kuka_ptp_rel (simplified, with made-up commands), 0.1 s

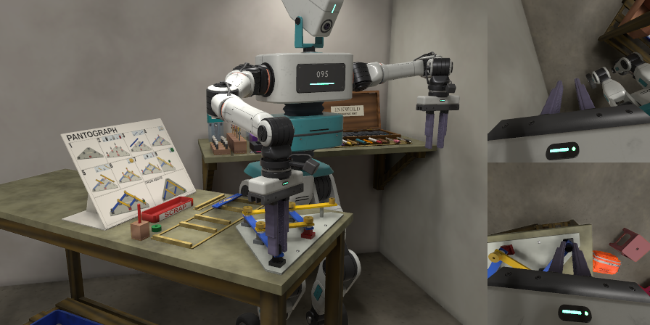R joints 79 42 -87 44 -92 81 -16, 585 -442 47, 0 1 -100, 30 -95 -1, 18. L joints 117 76 -114 126 -83 89 29, 350 329 168, 0 0 -100, -32 -95 0, 31. Torso joints 322. Base. Camera 1338 -897 435, -87 44 -22, 45 89 -2

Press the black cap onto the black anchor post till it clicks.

R: PTP_REL {A1 0.50, A2 0.70, A3 -0.11, A4 1.59, A5 -0.30, A6 0.36, A7 1.01}
R: GRIP(0.0)
L: PTP_REL {A1 0.06, A2 0.24, A3 0.02, A4 0.16, A5 -0.04, A6 0.05, A7 -0.06}
